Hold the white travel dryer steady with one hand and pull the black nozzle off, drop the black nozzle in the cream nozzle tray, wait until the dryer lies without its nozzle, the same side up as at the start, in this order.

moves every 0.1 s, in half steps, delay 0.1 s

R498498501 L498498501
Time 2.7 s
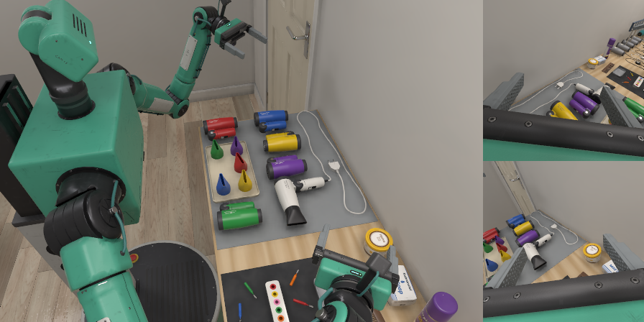C544 R546642339535529589592506461110e456682268 L503631512575526439436502423110e419699539

L498500501
R497500499
Re497496503 Le496498495
Re495494504 Le493496492
Re495492504 Le492496488
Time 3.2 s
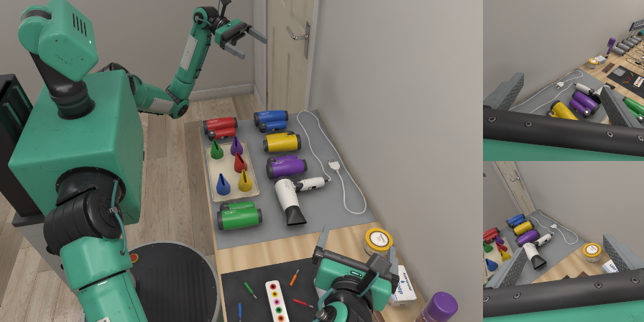C544 R546642339535529589592506461110e455682268 L503632512575526439436502423110e418698538

Re493490504 Le490494488
Re491488505 Le488492487
Re489486505 Le487492485
Re489484505 L497500499e486490481
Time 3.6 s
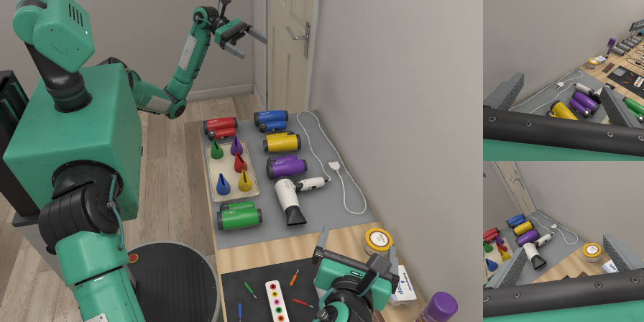C544 R546642339535529589592506461110e453679269 L503631512575526439436502423110e416697535

Re488484508 Le483488480
Re488482508 L498500501e481486481
R496500501e485480507 Le481484479
Re486478509 Le481482479
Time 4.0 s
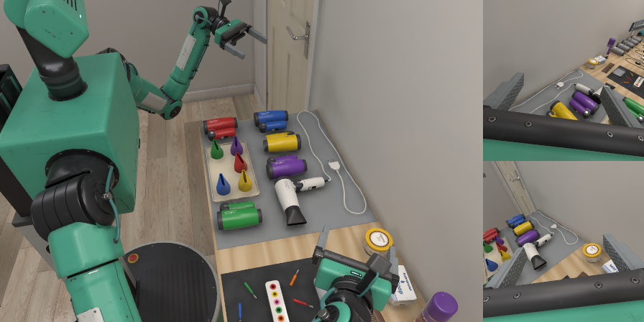C544 R546642339535529589592506461110e450676270 L503632512575526439436502423110e413694532

Re486478509 Le480480477
Re486478509 Le480480477
Re486476509 L498500501e481478479
Re488476510 Le481478479
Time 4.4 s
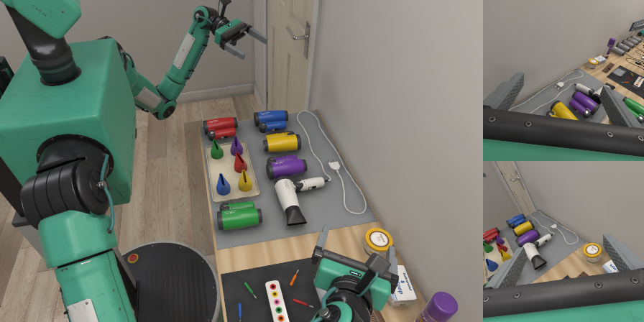C544 R546642339535528589592506462110e446670272 L503632512575526439436502423110e407689526

Re488478510 Le481478479
Re488476510 Le483476478
Re488474510 Le483476478
Re488474510 Le483474480
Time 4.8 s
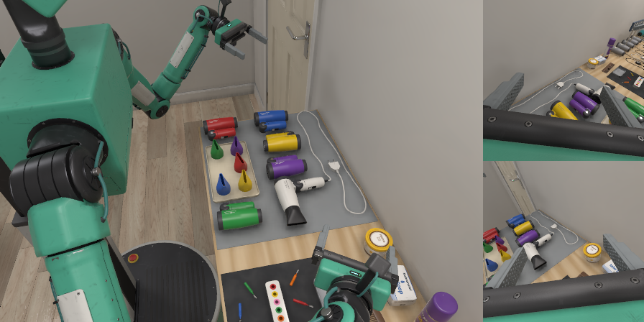C544 R546642339535529589592506462110e444666274 L503632512575526439436502423110e404685522

Re488474510 Le483474480
Re488476510 Le485474479
Re491474511 L498498501e485472479
Re491476511 Le486472481
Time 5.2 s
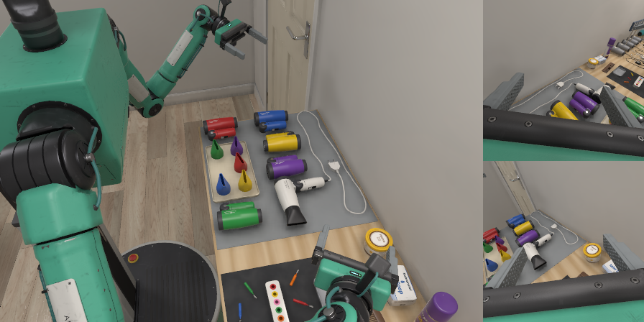C544 R546642339535528589592506462110e440659276 L503632512575526439436502423110e399678516

R497498499e492480509 Le489476485
Re495484506 L498498501e493482490
Re497488505 Le496486493
R498496501e497490505 Le496488495
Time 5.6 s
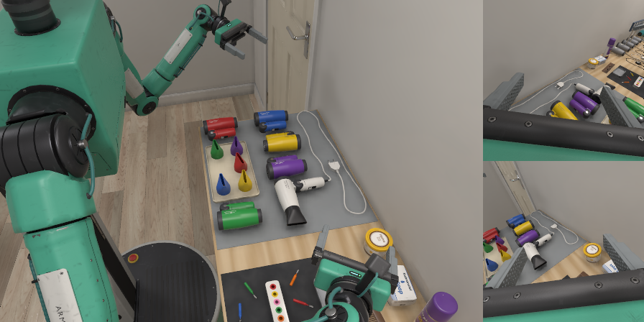C544 R546642339535528589592506462110e439655278 L503632512575526439436502423110e396674513

Re499492503
hold
hold
hold
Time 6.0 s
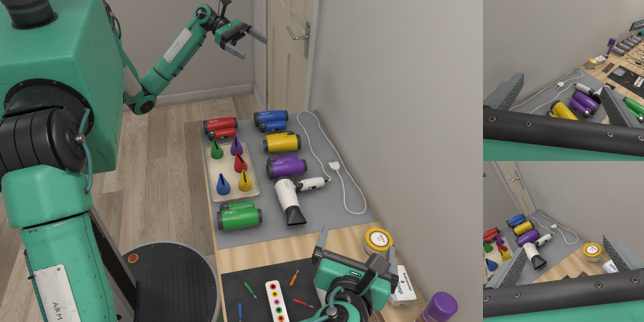C544 R546642339535529589592506462110e438654278 L503632512575526439436502423110e396673513

R492506515496496501478 L505506475503504501478
R487518531494492500500 L511518448508510504500
R485526540492488500500 L516528430510514505500
R483532545490486503500 L519532419511518507500e522502489
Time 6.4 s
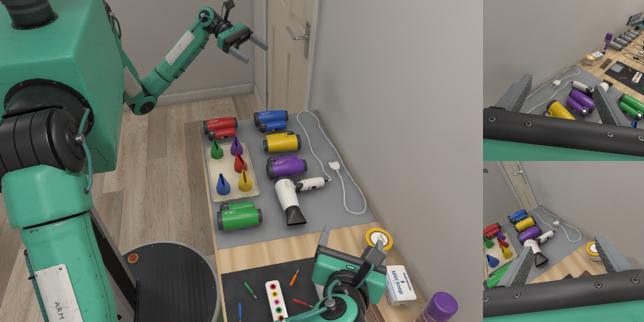C544 R544646344530532590594505467088e440654279 L506636502570530435431504428088e397673512

R483536552490484501500 L520538410511520507500e529502487
R480540557490484501500 L523542405513520508500e529502487
R479544559489482504500 L521544406513520508500e534502487
R477544560486482502500 L519544406513520508500e536502487
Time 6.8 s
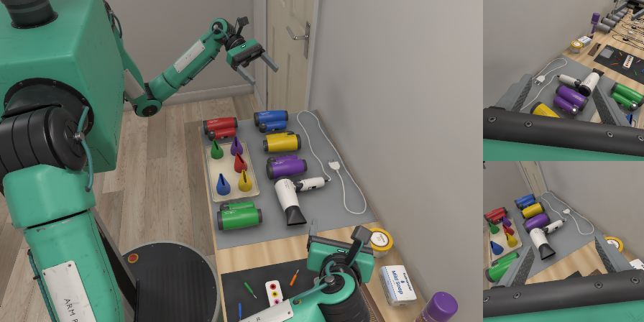C544 R541655356518540590598505478088e443655282 L511645481557541429420506440088e403674509

R479546559486482502500 L521546407513520508500e541502483
R478546557488482502500 L520548410511520507500e542502481
R477550555488482502500 L518552411511520507500e542502479
R479550555486482502500 L518554411513520508500e545502476
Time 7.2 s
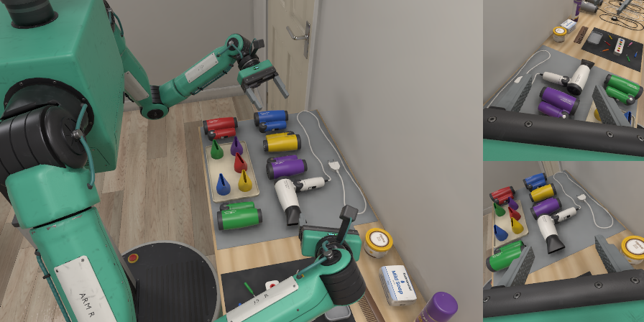C544 R536666369505549587600505491088e448657287 L516656461543550425412505453088e412674505

R479550555486482502500 L517556413513520508500e548500472
R481552552487482504500 L516560417513520508500e545498471
R481550546489482504500 L515564420513520508500e543498470
R483548541490484501500 L512566425513520507500e540498469
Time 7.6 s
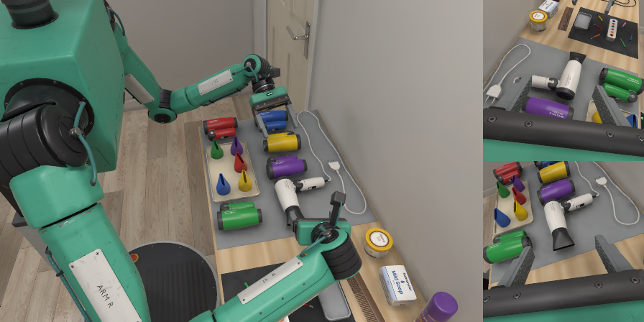C544 R533677379493557582600507503088e453659292 L520668444529559425406504466088e419674500

R485544534490486501500 L509566436511518507500e535498472
R486540529490488501500 L507562448510516505500e530496474
R489536524492490500500 L503556461508514506500e523496480
R491528518494492502500 L501544475506510505500e519498486
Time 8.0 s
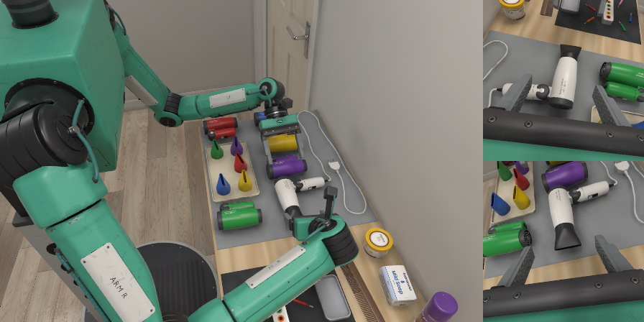C544 R530688387484563576599509514088e458661299 L522685429514567427402500481088e428674493

R495516510496494501500 L498524488
hold
L498498501
hold
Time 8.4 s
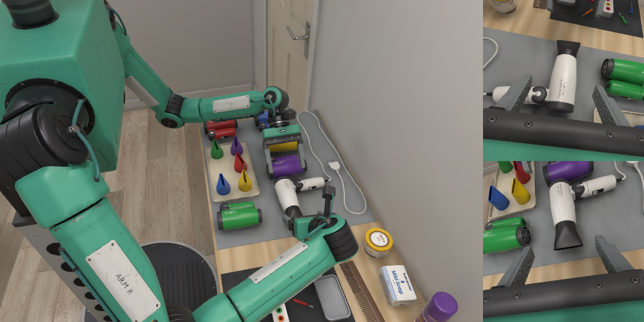C544 R530690388481564575598510517088e459661300 L522688428512568428401500483088e429674492

L498498501
hold
R496496501 L496496501
hold
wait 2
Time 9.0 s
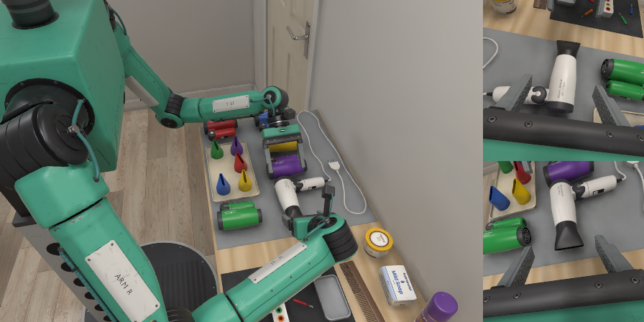C544 R530690388481564575598510516088e459661300 L522688428512568428401500483088e429674492

hold
Le512486532
L498496501e519472561
Le524466570
L499496503e525462568
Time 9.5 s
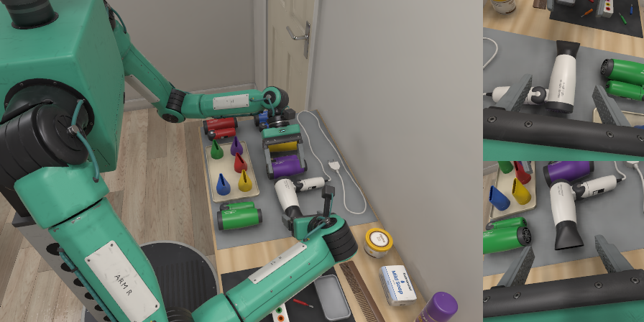C544 R530690388481564575598510516088e459661300 L522688427512568428401500483088e432669503

Le526460563
Le522464550
hold
hold
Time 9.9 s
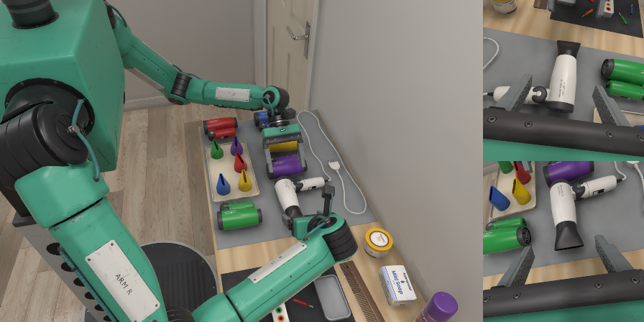C544 R530690388481564575598510516088e459661300 L522688428512568428401500483088e435663512

hold
R494516508 L498514486
R492534515 L500532473502502499500
R491544519 L500544466
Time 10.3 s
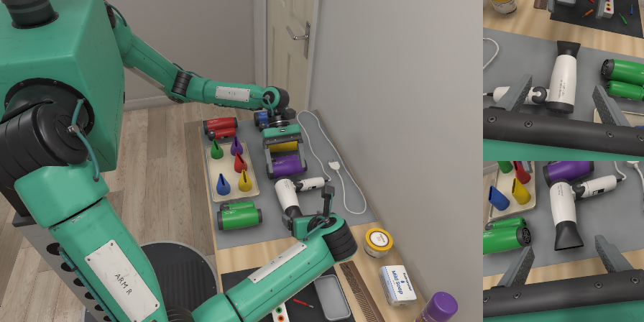C544 R529693390481564575598510517088e458662301 L522690425512568428401500483088e435664510

R494544521 L501546470
R494542523 L499548471
R494538521 L501542477
R495532516 L500536481
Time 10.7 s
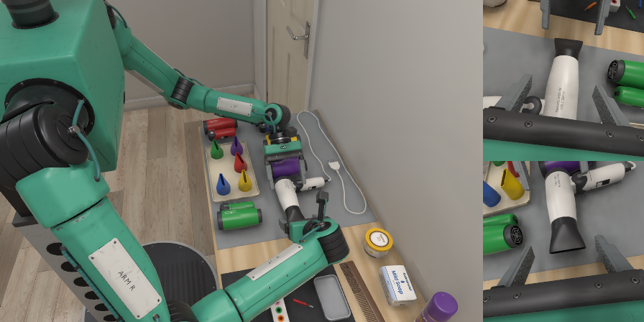C544 R528703394481564575598510517088e458665306 L523700419512569428401500484088e436666505

R494526514 L500532485
R493520511 L498524488
R494514508 L500516492
R497508505 L499508496
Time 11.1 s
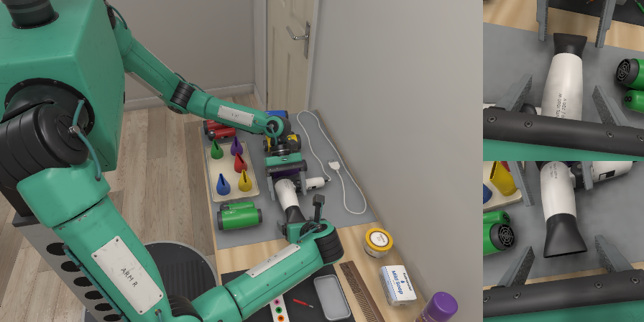C544 R527708397481564575598510517088e457666308 L523707416512569428401500484088e436667502

L497502499500502500500
L498498501
hold
R498496501499500498460 L498498501500500500460
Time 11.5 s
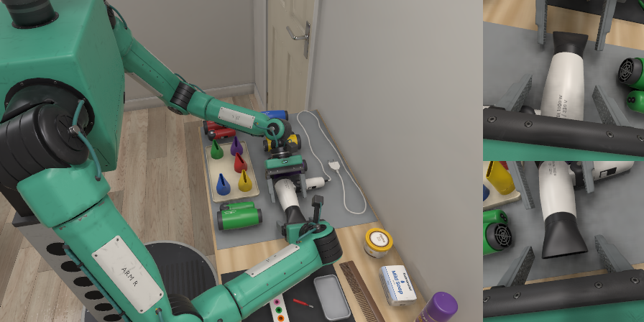C544 R527709397481564575598510517088e457666308 L523708415511569428401500485088e437667501

R498496501499500498460 L498498501500500500460
R498498501500500500460 L498498501499500498460
R496500501500500500490 L501498502499498498460
R496500499500500500490 L501498502500500500490
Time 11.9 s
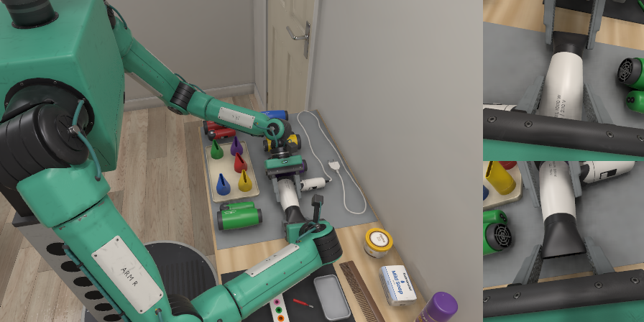C544 R527709397482564575598509516059e457666308 L523708415511569428401500485055e436667501

R498500494501500502490 L501498502500500500490
R500500487e499502503 L501498502499498498490
R501498477
R501498468
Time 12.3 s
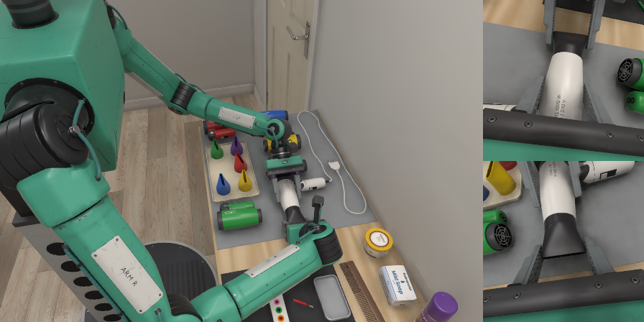C544 R528709397482563575598509516059e456666308 L523708414511568428401500485055e437668501

R505498461
R505496456
R501480468
R493460479
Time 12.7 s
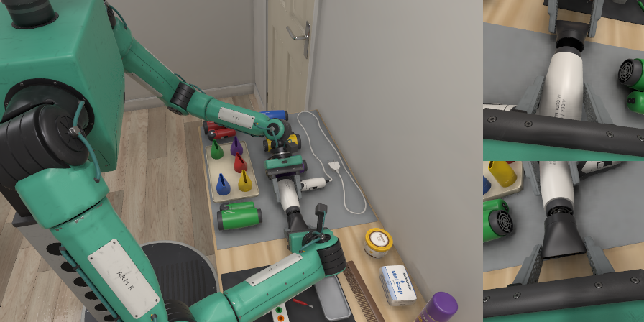C544 R529708389482564575598510516059e456664303 L523708415511568428401500484055e436668501

R481444487
R467436496
R449436503497500499500e474494470
R429440514497500497500
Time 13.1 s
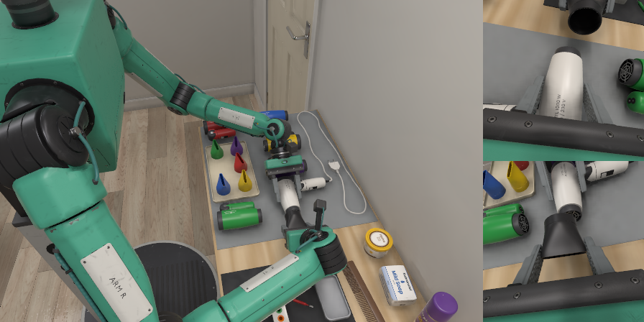C544 R525698386482564575598509516059e454662298 L523708415511568428401500484055e436668501

R417452528497502497500
R415466537495502497500
R414476548495502497500
R417486555495502497500e472518511
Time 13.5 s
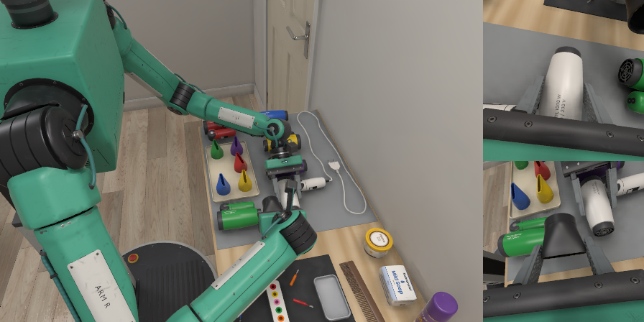C544 R506687393485568572599507514059e444662291 L523708415512568428401500484055e436667501

R421492562495500497500e476524524
R427496569494500495500e483526534
R433498575494502495500e487530546
R437502580495502497500
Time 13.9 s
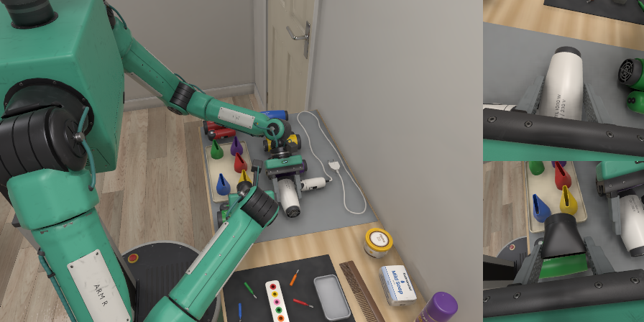C544 R489686407488571569599504512059e439668298 L523708415511568428401500484055e436667501

R443504585495502497500
R450504587494502495500
R456504589494502495500
R463506589494502495500e498530587
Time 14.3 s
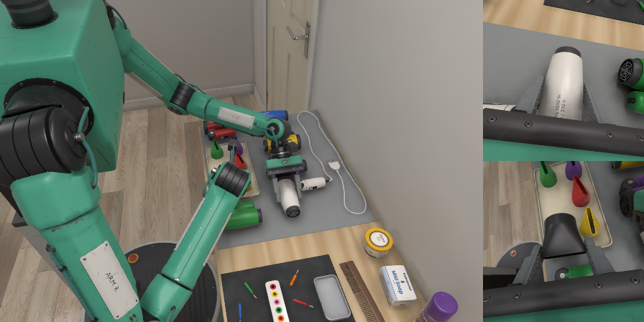C544 R478687425491574567599502510059e438675314 L523708415511568428401500484055e436667501

R470506585494502495500e498524587
R476506579e502516579
R483504566497500499500
R487504552
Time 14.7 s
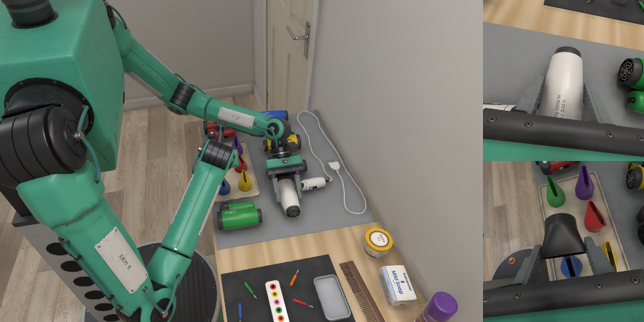C544 R472689444494576564600501509059e438679331 L523708415512568428401500484055e436667501

R492500530499500498500
hold
hold
hold
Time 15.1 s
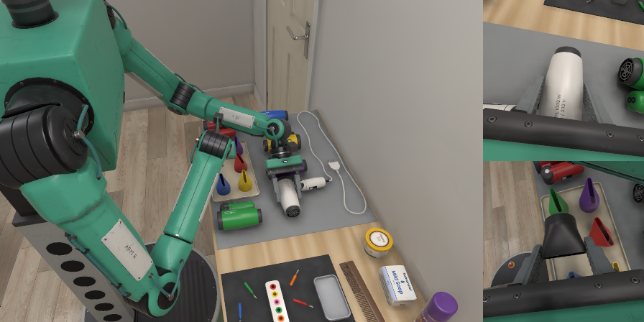C544 R471689449495577564600500509059e439680334 L523708415512568428401500484055e436667501

hold
hold
R499500498
hold
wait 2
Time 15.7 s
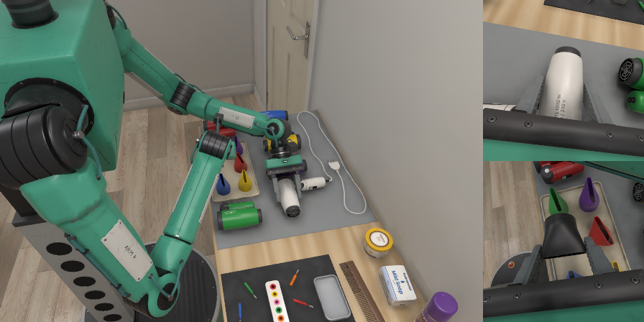C544 R471689449494577564600500509059e439680334 L523708415512568428401500484055e436667501

R499518504
R500536508
R500544506502502499500
R499544503
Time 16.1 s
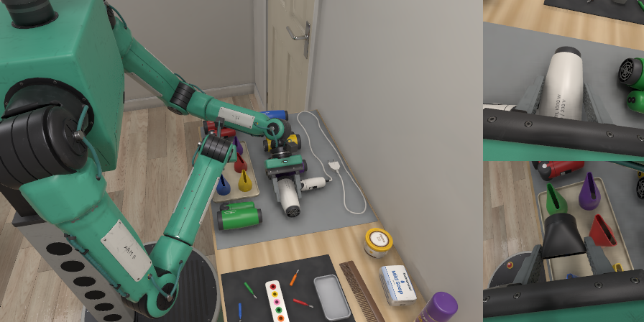C544 R471696450495577564600500509059e437680334 L523708415511568428401500484055e436667501

R498542501
R500536500e489502499
R500528500e490502501
R497520499500500500500
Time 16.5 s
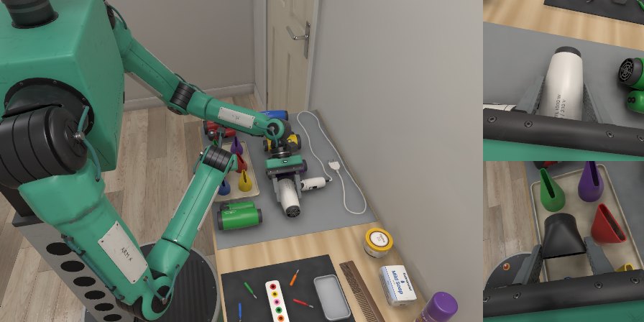C544 R471704451495577564600500508059e435680333 L523708415511568428401500484055e436667501

R497510499
hold
hold
hold
R500498500500500500514
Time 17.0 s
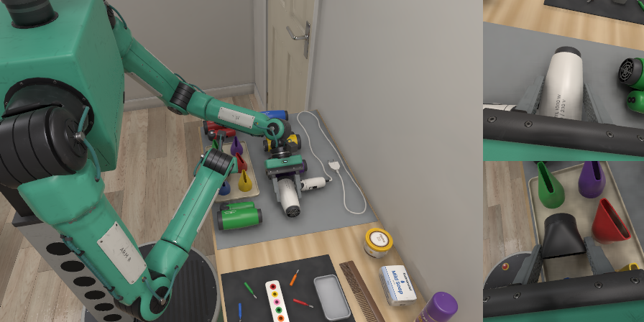C544 R471706451495577564600500508059e434680333 L523708415512568428401500484055e436667501

R500498500500500500512
hold
hold
R497490497
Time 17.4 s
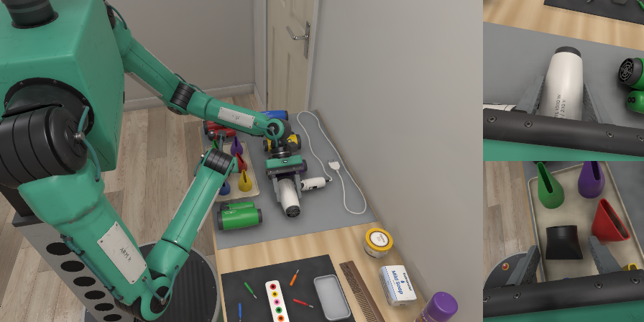C544 R472706451495577564600500508071e434680333 L523708415511568428401500484055e436667501

R498474492
R496458487
R494446481
R490436469
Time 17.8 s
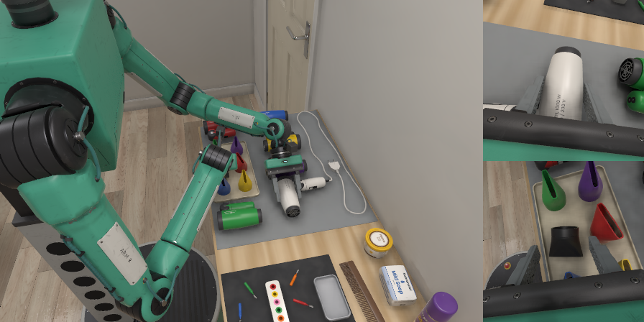C544 R471698448495577564600500508071e436680331 L523708415512568428401500484055e436667501

R486430454e504496474
R480428443e499494465
R474434437e497490457
R474444437e496490453
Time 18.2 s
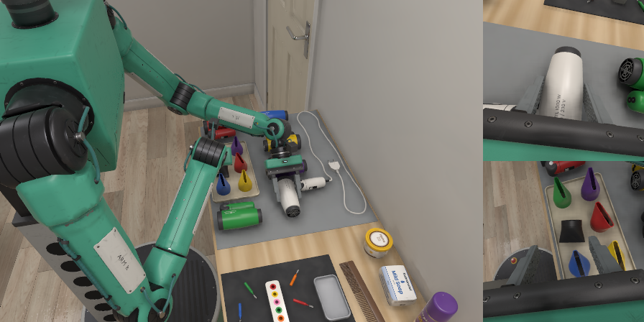C544 R467683436495577564600500508071e435678323 L523708415511568428401500484055e436667501

R476454443e495490456
R481470460e494492468
R490488482
hold
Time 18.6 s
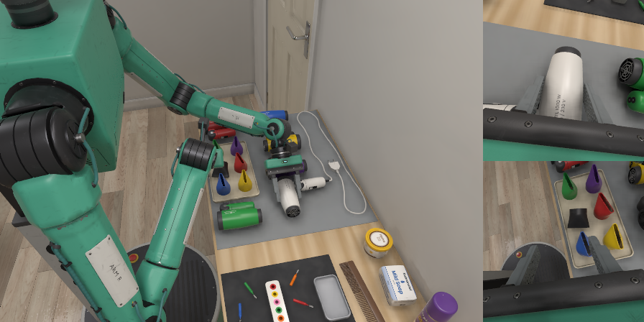C544 R463676427495576564600500508071e434677316 L523708415512568428401500484055e436667501

hold
hold
R498498501
L498498501500500500533
hold
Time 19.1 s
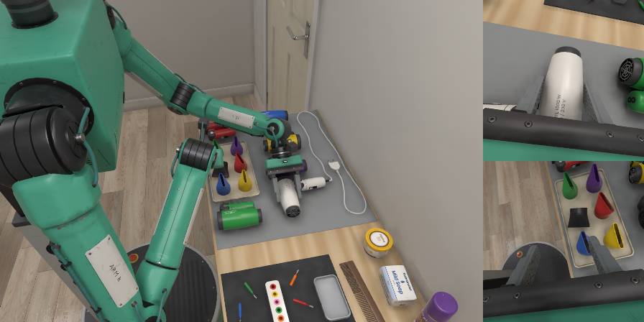C544 R464676427495577564600500508071e434677316 L523708415511568428401500484059e436667501

hold
hold
hold
hold
L497490503
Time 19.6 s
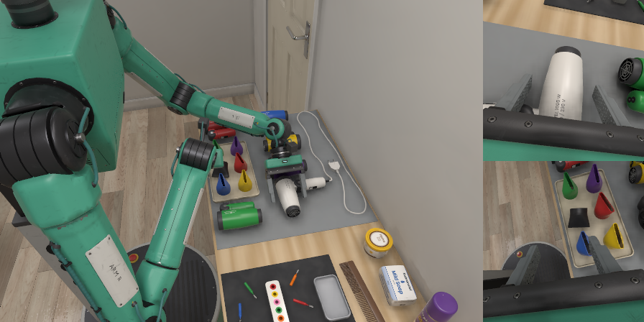C544 R464676427495577564600500508071e434677316 L523708415511568428401500484088e436667501

L497476509
L495460518
L494448527
L493434531e500488527
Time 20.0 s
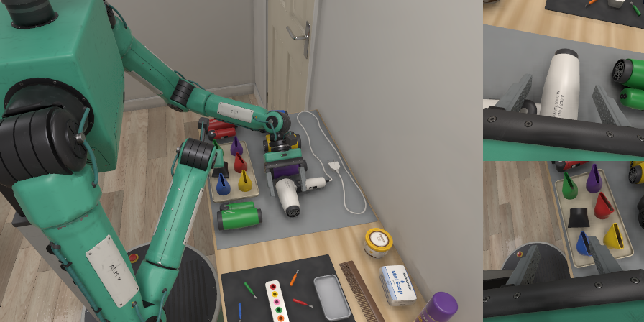C544 R464676427495577564600500508071e434677316 L523700419512568428401500484088e436666506

L492422536
L493420531
L494428529
L494446521
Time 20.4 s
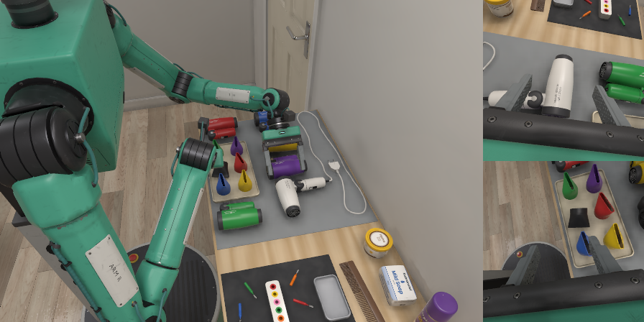C544 R463676427495577564600500508071e434677316 L522684427512568428401500484088e436662513

L497474509
hold
hold
hold
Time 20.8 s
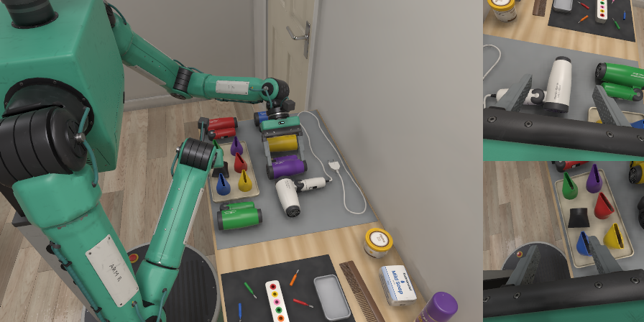C544 R464676427495577564600500508071e434677316 L521681428511568428401500484088e437661515

hold
hold
L497500499
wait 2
L497498499
hold
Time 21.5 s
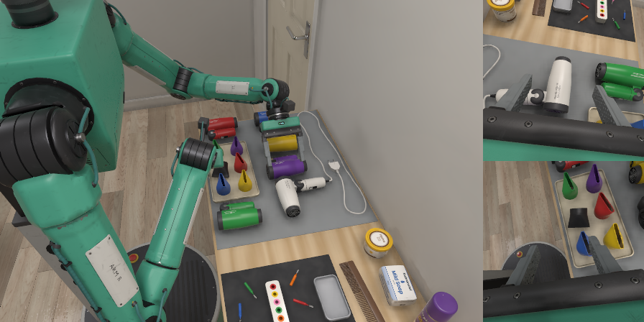C544 R464676427495577564600500508071e434677316 L521681428511568428401500484088e437661515

hold
hold
hold
hold
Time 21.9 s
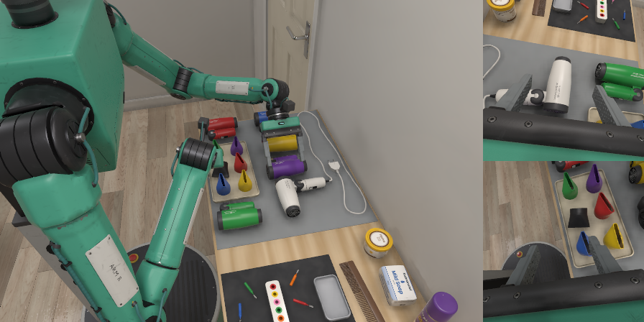C544 R464676427495577564600500508071e434677316 L521681428511568428401500484088e437661515

hold
hold
hold
hold
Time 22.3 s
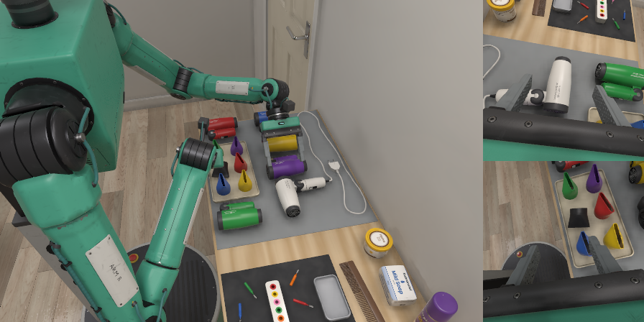C544 R464676427495577564600500508071e434677316 L521681428511568428401500484088e437661515

hold
hold
hold
hold
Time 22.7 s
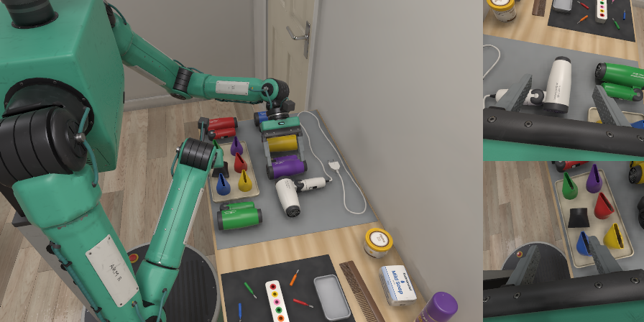C544 R464676427495577564600500508071e434677316 L521681428511568428401500484088e437661515

hold
hold
hold
hold
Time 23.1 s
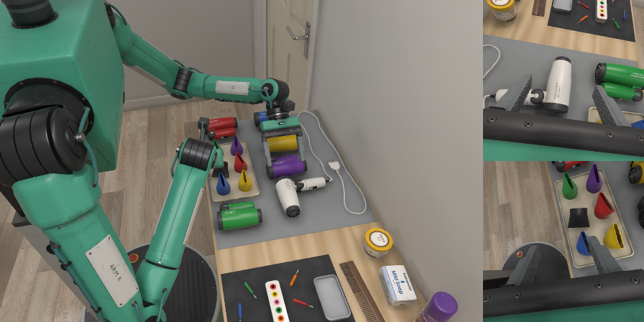C544 R464676427495577564600500508071e434677316 L521681428511568428401500484088e437661515

done
